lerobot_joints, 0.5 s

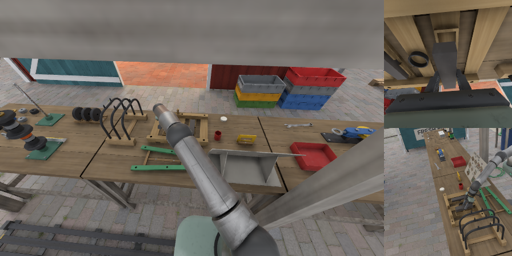R joints -39 72 -14 44 -6 41 41, 741 403 911, 49 0 -87, -1 100 0, 40. Torso joints 587. Base. Camera 14 158 1600, 70 6 -72, 8 -100 0
{"j1.pos": -39.3, "j2.pos": 71.7, "j3.pos": -13.9, "j4.pos": 44.0, "j5.pos": -6.5, "j6.pos": 41.0, "j7.pos": 41.2, "grip.pos": 36, "t1.pos": 586.9, "forward.pos": 0.0, "left.pos": 0.0, "turn_left.pos": 0.0}

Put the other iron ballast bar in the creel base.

{"j1.pos": -39.7, "j2.pos": 74.1, "j3.pos": -14.6, "j4.pos": 43.0, "j5.pos": -6.7, "j6.pos": 39.2, "j7.pos": 42.9, "grip.pos": 0, "t1.pos": 587.4, "forward.pos": 0.0, "left.pos": 0.0, "turn_left.pos": 0.0}
